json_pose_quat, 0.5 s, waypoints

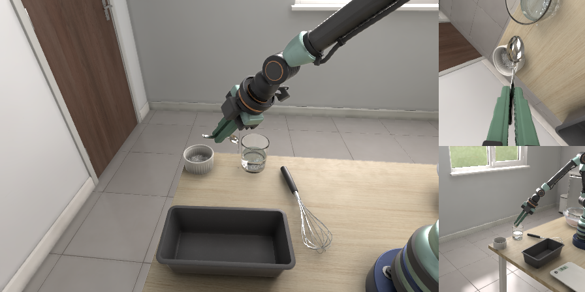R 456 85 168, 57 11 -81, -81 25 -53, 6. Camera 84 379 489, 63 -50 -60, -63 -78 -1
{"arm": {"position": [0.456, 0.085, 0.168], "rotation": [0.269, -0.596, 0.743, -0.143], "gripper": 0.006}}

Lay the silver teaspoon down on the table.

{"arm": {"position": [0.408, 0.117, 0.139], "rotation": [0.178, -0.859, 0.443, -0.186], "gripper": 0.000}}
